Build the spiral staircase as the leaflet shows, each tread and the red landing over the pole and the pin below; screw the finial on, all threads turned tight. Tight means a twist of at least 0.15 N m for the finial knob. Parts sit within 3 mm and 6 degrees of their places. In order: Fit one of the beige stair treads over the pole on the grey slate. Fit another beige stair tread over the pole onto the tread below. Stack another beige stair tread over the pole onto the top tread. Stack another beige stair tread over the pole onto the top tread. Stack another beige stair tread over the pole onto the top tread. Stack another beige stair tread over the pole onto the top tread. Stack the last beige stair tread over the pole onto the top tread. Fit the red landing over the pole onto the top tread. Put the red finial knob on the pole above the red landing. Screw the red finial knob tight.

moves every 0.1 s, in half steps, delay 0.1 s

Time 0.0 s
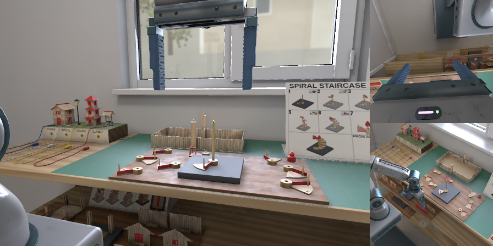C511 R504510327500600500405500530110e425426299

hold
B504500494
B515500479
B529499460
B539498445
R502500501 B542498441
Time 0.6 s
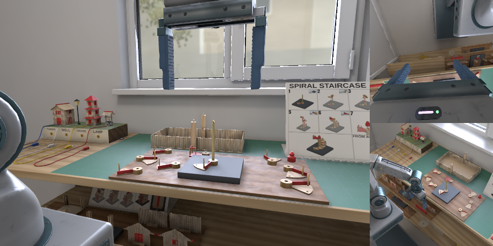C511 R508510328500600500407500537110e427426304

B538498448
B527499463
B513500484
B507500509
R498500499 B512500532
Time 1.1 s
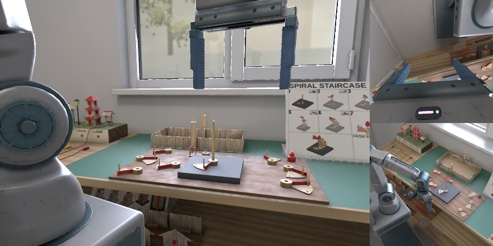C511 R517510329500600500413500549110e434426318

B521501550
B526501559
R499500502 B527501559
B523501549
B516500534
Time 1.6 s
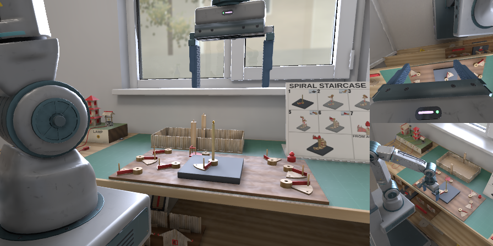C511 R518510354500600500406500533110e438426327

hold
R501498496
hold
R500500500
hold
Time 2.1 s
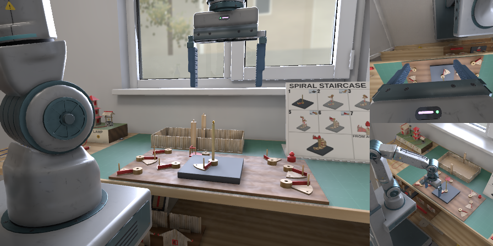C511 R518510360500600500404500529110e439426331

hold
hold
R488508513500502500460
R474518528499504501460
R457532547494514503460
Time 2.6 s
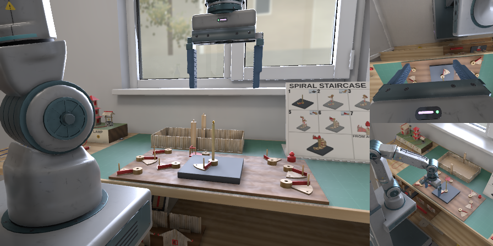C511 R516511361500600500405500531092e439426331

R446540559490524505469
R444544565487532505500
R444542565486536506500
R443542562486536509500
R443542562488536510500
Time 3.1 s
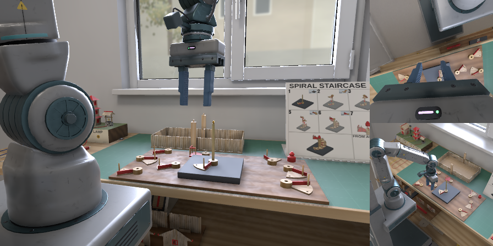C511 R503521376495599490415500553046e441425335

R443542562489536512500
R443542562489538512500
R443544562489538512500
R445544563491536513500
R445542563492536515500
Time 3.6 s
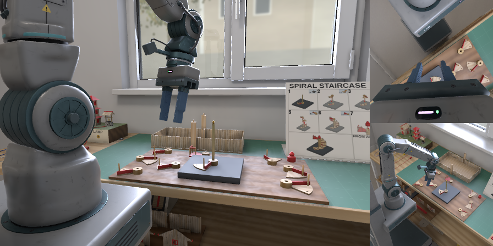C511 R488532391481597483436501577046e448425349

R445542563492536515500
R443542562494536513500
R443544562495536514500
R441546565496532513500
R442548566498528511500
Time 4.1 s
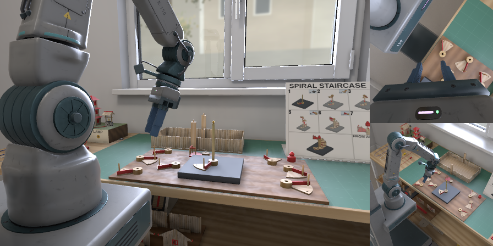C511 R474544407464592485464501593046e455428365

R452542556499516507500
R465530538
R482514519
R493504507
hold
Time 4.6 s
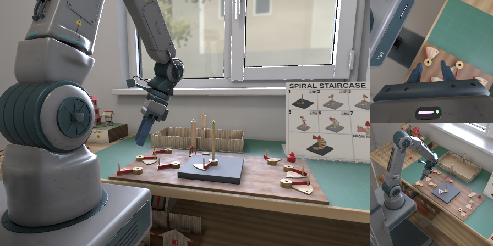C511 R464551417459591488473501596046e458431376

hold
R499508486
R497520473500502500500
R497548473
R499570486500502500500
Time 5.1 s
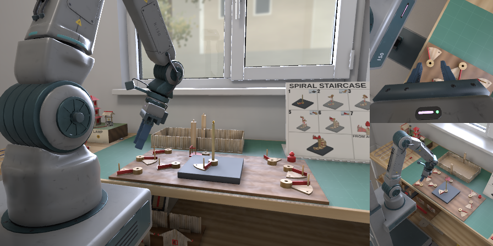C511 R464554414459591488473500596046e458431376

R498578496
R499566499
R500550500
R501536499
R500520500
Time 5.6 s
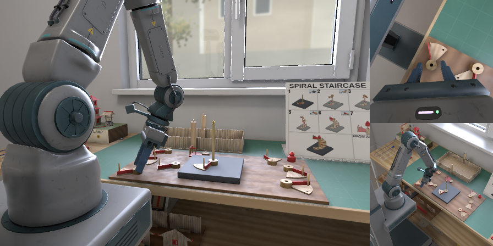C511 R464570413459590488474501596046e465438388

hold
hold
R500498500500500500468
hold
hold
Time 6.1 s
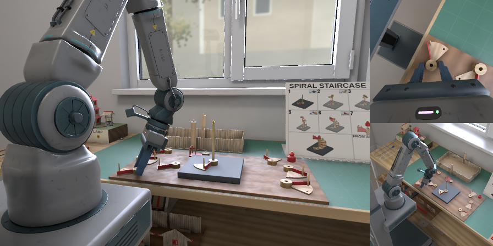C511 R463572413459591488474501596025e466439389

hold
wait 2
R503480500
R507458501500494500500
R527436503500476500500
R548428506500456500500
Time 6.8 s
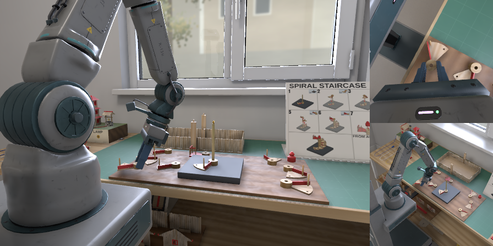C511 R464566413460591487471500596025e464437386

R566430508500442500500
R570436510500434500500
R573438509499432499500
R573438509499432499500
R573440509499432499500
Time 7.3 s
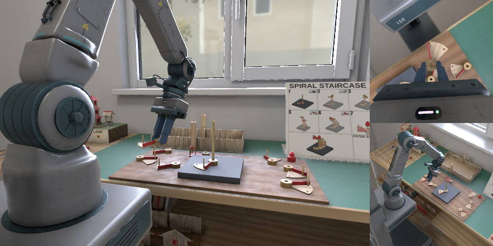C511 R481549416472591469426500568025e462435382

R573444509500432500500
R575446509500432500500
R580450511500432500500
R586458513499436499500
R587466512499442499500
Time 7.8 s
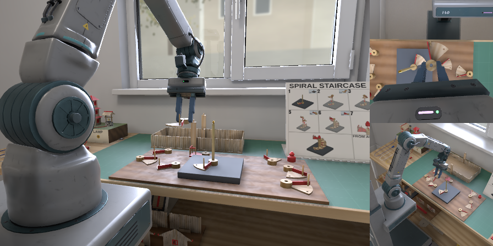C511 R501535419494591459401499514025e463434381

R577480511499460499500
R558490507500480500500
R531500504
R513500501
hold
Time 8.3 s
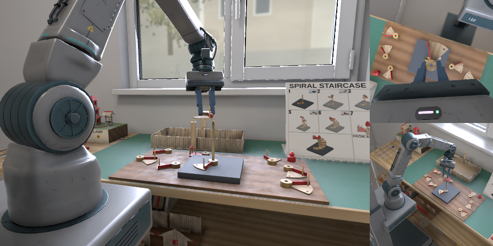C511 R515532421504591458401499490025e468437383

hold
R505502494
R512502487500498500500
R520504481
R523506478
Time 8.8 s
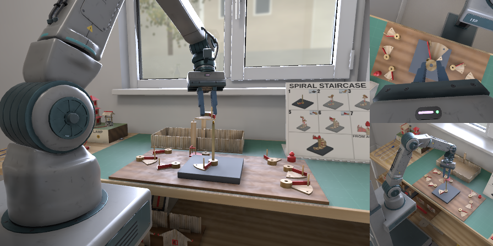C511 R517532419504591458401500489025e468436383

R516512485
R505518494
R500524500
R499528501
R500536500
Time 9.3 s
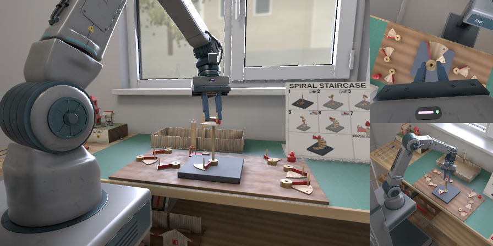C511 R520536417504591458401500489025e470437383

R500546500
R500566500
R500582500
R500578500
R499560501
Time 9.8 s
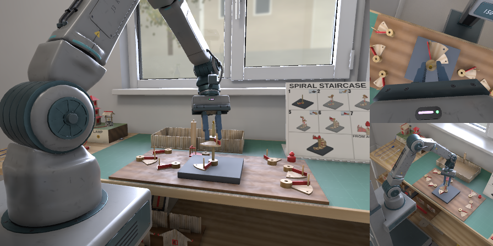C511 R520552417504590457401499489025e474442389

R499540501
R500530500
R500524500
R500522500
R500522500
